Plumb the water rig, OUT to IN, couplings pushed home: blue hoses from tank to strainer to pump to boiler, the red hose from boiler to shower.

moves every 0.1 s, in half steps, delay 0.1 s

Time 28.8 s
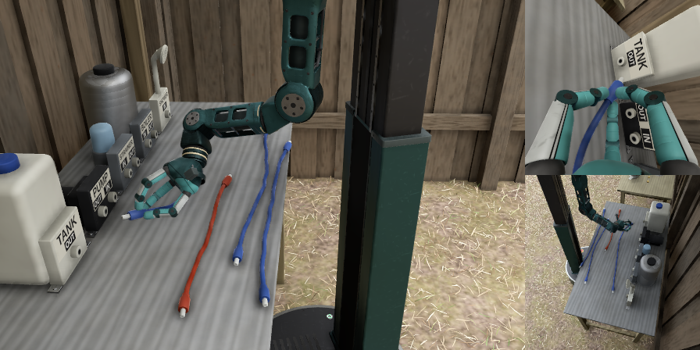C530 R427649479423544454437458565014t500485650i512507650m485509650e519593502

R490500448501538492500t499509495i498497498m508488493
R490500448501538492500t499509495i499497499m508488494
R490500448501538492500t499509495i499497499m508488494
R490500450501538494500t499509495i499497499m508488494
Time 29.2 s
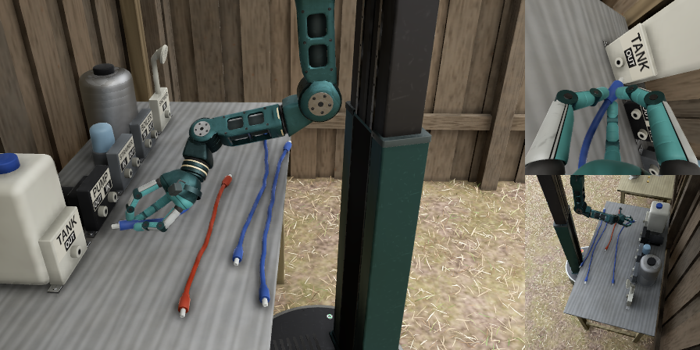C530 R425649468416550477455461580014t500485650i512507650m485509650e527592504

R488502449501538494500t499509496i499497499m508488494
R486504449503538494500t499509496i499497499m508488494
R477510452503534494500t499509495i499497499m508488493
R470522459503530492500t499509495i499498499m508488494
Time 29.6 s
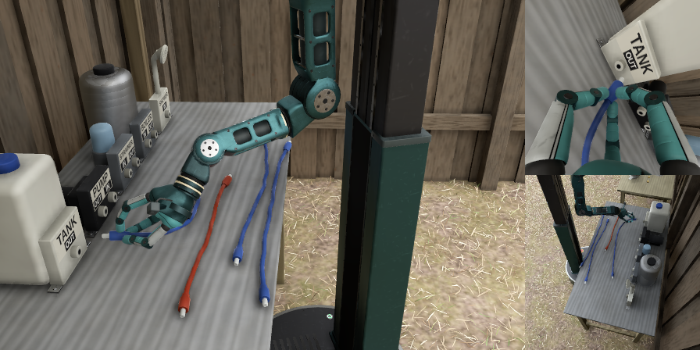C530 R422650460415552498474460588014t500485650i512507650m485509650e522593506

R466530474503522492500t499505498i503499501m505492497
R467532489503512494500t499506497i501498500m506491496
R478526501503504496500t499507497i499497499m508490495
Rt499505497i502499500m505492496
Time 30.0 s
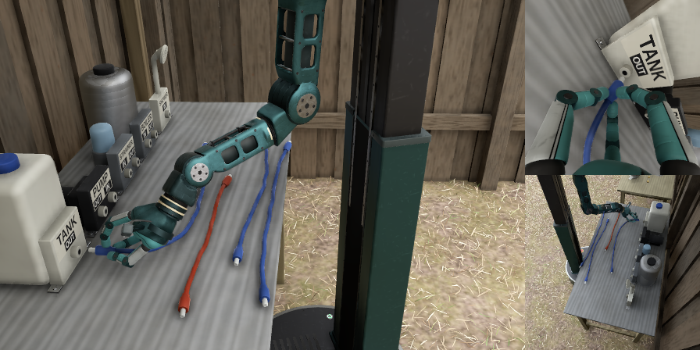C530 R415656456417555509482459589015t500485650i513507650m485509651e512593500

Ri502499500m505492496
R502500500500500498500t499505498i502499501m505492496
Rt499505498i502499501m505492496
Rt499505498i501499500m505492496
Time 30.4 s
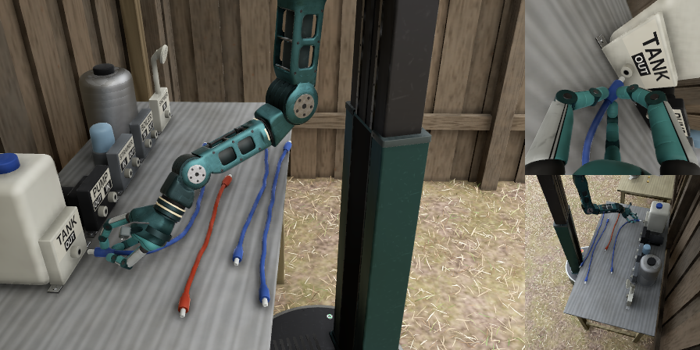C530 R415656457418556509481459589016t500484650i514508651m485509651e512593500

Rt500501500i498499499m502496499
Rm502496499
Rm502496498
Rt500504499i498499499m504495498
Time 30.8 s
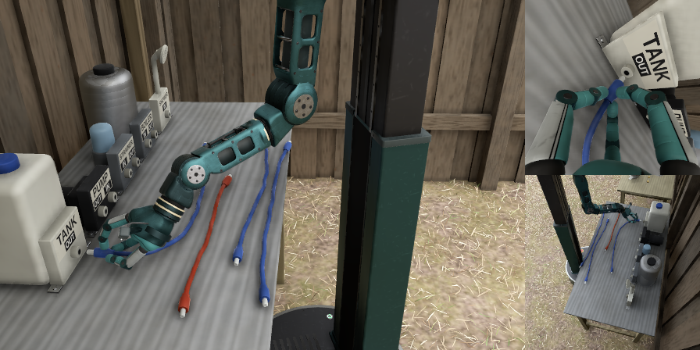C530 R415656457418556509481459589016t500484651i513507650m485509651e512593500

Ri500500501m504495498
Rt500507497i496497498m507492496
Rt500508496i493496496m510490494
Rm509491494
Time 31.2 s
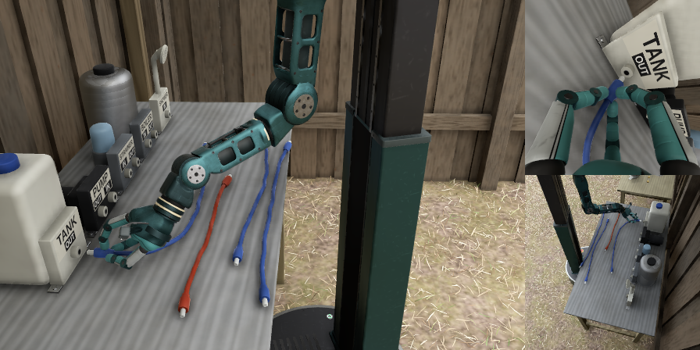C530 R415657457418556509481459589013t500485650i511506649m485508651e512593500

Rt499509496i494496497m510490494
Ri495497498m510490494
Rm510490494
Ri496497498m510490493
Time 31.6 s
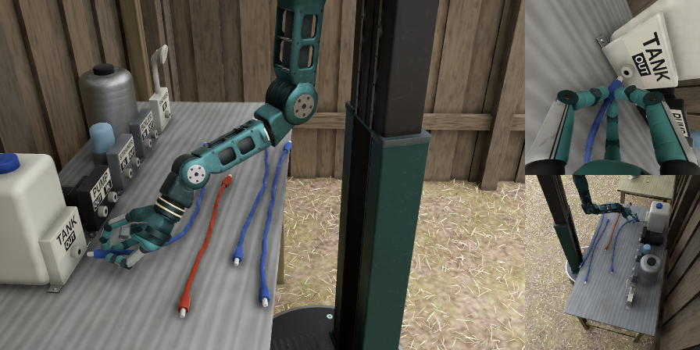C530 R415657457418556509481459589013t500485651i510506649m485508651e512593500

Rm510490493
Rm510489493
Ri496497498m510489493
Ri497498498m510489493
R494498499500504500500t499510495m510489493
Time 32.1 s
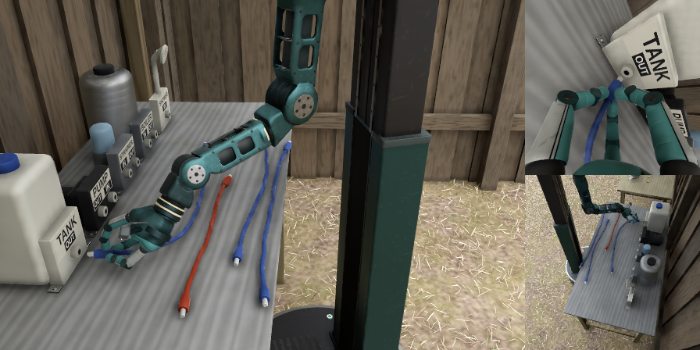C530 R415657457418556509482459589013t500485651i510506649m486508651e512593500

R486496498500512500500m510489493
R478496497500514500500i497498499m510489493
R476496498502512500500m510489493
R478498501m510489493
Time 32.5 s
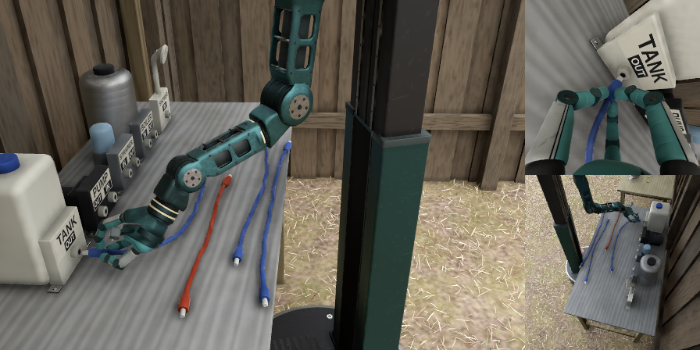C530 R411656457419556516489458590013t500485650i510506650m486508651e508592497

R482498501t499510495i498498499m510489493
R488500502t499510495i498498499m510489493
R492500501t499511495i497497499m511488493
R494500501t499512494i495496497m512487491
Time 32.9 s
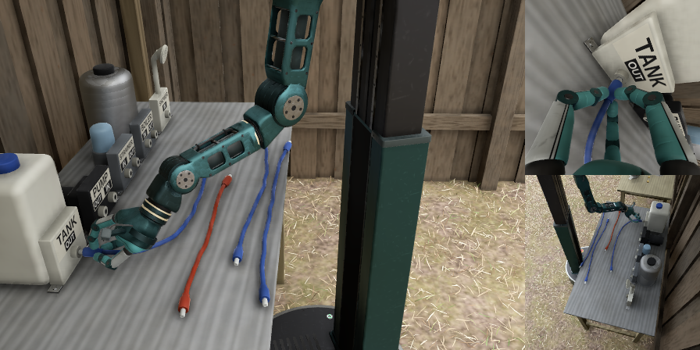C530 R409656457419556517489458590013t500485650i510506650m486508651e506592496

Rt499514493i493495496m514486490
Rt499514493i492494496m515485489
R492500501t499520488i484490489m523481482
R488500500t499524485i480487485m527479477
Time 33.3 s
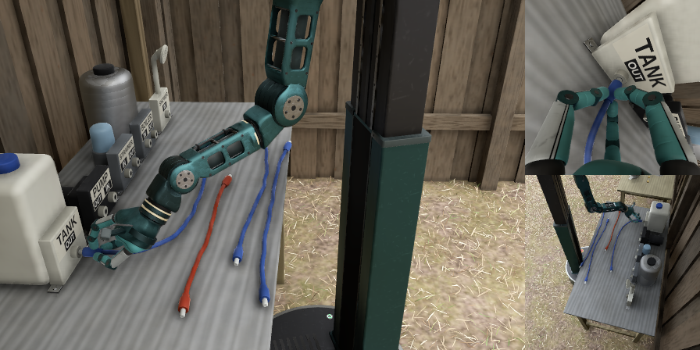C530 R409656457419556517489458590011t500485650i510506650m486508651e506592496

R482502501t500522487i475486480m529483478
R477504503
R475504502i476486481
R473504502
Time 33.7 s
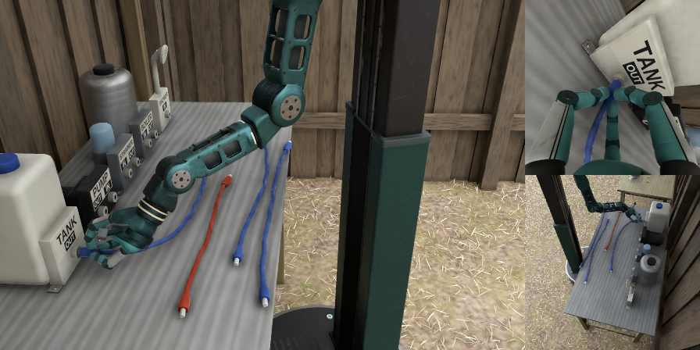C530 R407656457419556517489458590011t500485650i510506649m486508651e503592495

R475504502498502500500
hold
hold
R480502501500500500500
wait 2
R488502500
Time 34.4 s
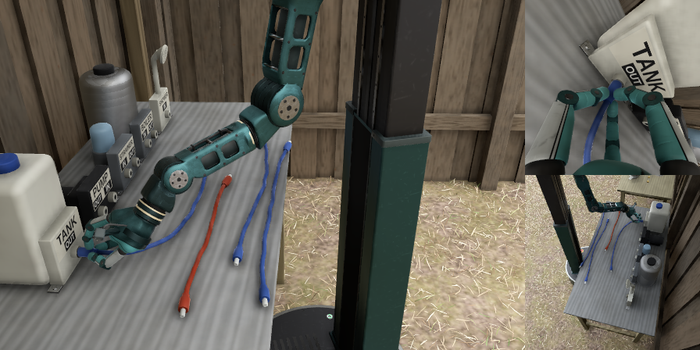C530 R406656457419556517490458590011t500485650i509505649m486508651e503592495

R494502501
R498500500
R500500500
R500500500
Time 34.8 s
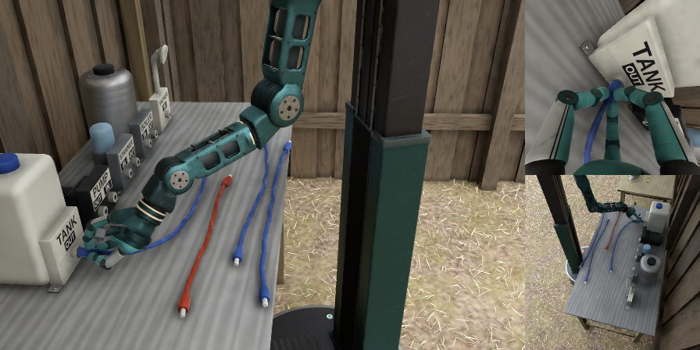C530 R407656457418555517490458590011t500485650i509505649m486508651e504592495

hold
hold
R498502502t500518490i480488485m525485482
R496502501t500503497i496498496m509495493
R496500501t500484501i515509502m489506500
